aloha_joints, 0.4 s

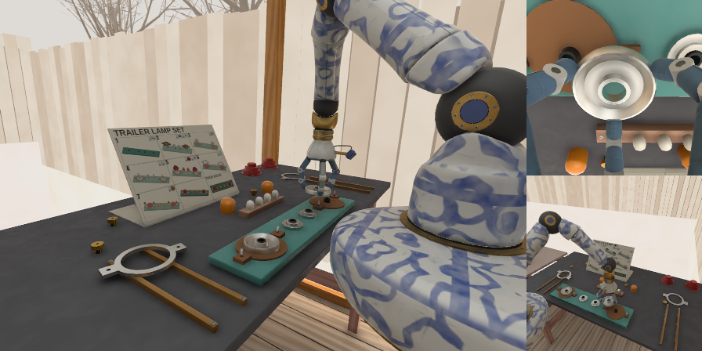R joints 14 45 -38 102 38 46 -131, 411 -315 85, 1 0 -100, 50 87 1, 75, tips 0 -45 146, 39 22 146, -39 22 146. Torso joints 584. Base. Camera 92 486 319, 53 -81 -23, -83 -56 3
[0.251, 0.789, -0.657, 1.784, 0.660, 0.800, -2.295, 0.52, 0.000, -0.045, 0.146, 0.039, 0.022, 0.146, -0.039, 0.022, 0.146, 0.584, 0.000, 0.000, 0.000]

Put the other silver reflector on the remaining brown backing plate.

[0.380, 0.892, -0.629, 1.669, 0.696, 0.806, -2.378, 0.42, 0.000, -0.039, 0.146, 0.029, 0.017, 0.144, -0.029, 0.017, 0.145, 0.585, 0.000, 0.000, 0.000]
